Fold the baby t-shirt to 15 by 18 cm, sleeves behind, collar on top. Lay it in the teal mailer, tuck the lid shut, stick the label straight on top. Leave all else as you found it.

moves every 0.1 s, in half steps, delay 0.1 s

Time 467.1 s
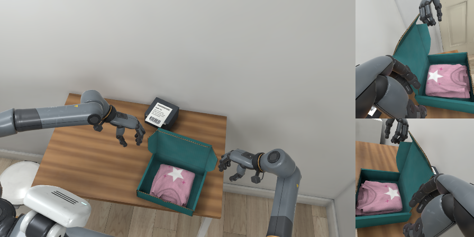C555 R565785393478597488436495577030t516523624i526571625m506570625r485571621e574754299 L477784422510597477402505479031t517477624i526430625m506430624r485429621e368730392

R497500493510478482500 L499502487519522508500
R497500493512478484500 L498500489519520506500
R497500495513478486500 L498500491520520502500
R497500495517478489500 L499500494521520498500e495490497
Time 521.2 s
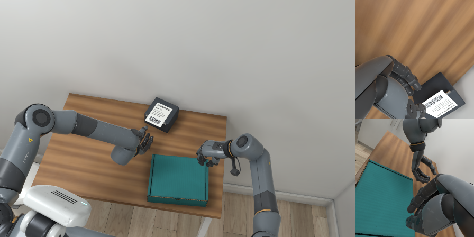C555 R548796409494600503410493543005t517536624i524558624m506558625r486558621e574747314 L489811453547505588503400505025t517474623i525433625m506432625r486432621e411722397

hold
L501504506
L506508511502500500500
L507510516
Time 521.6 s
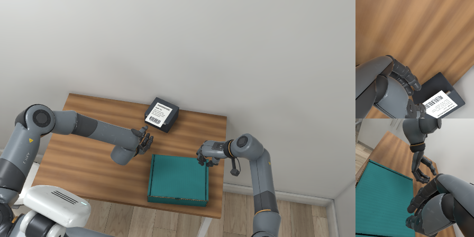C555 R547796409494600503410493543005t517536624i524558624m506558625r486558621e574747314 L489812454547505588503400505025t517474623i525433625m506432625r486432621e411722397

L508510518502500498500
L508510518
L508510518502498498500
L508510520
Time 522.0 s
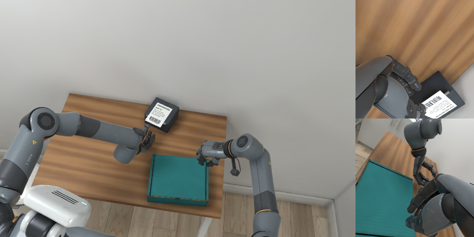C555 R547796409494600503410493543005t517536624i524558624m506558625r486558621e574747314 L491814458546503589502400502025t517474623i525433625m506432625r486432621e414727397

L508510520502500498500
L508508518504500499500
L508504518
L508500518
